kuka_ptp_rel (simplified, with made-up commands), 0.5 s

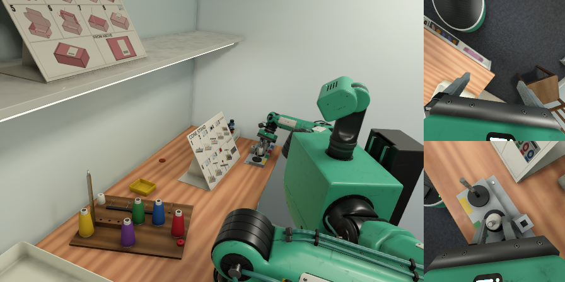R joints 106 132 -108 68 -75 86 -105, 47 -838 49, 31 26 -91, 65 -76 1, 32. L joints 2 116 11 108 119 -94 21, 432 487 386, 0 0 -100, 0 100 0, 110. Torso joints 578. Base. Camera 516 779 881, -9 -90 -43, -99 6 8

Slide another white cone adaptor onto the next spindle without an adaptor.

R: PTP_REL {A1 0.04, A2 -0.15, A3 -0.08, A4 -0.16, A5 0.02, A6 -0.01, A7 -0.02}
R: GRIP(43.4)
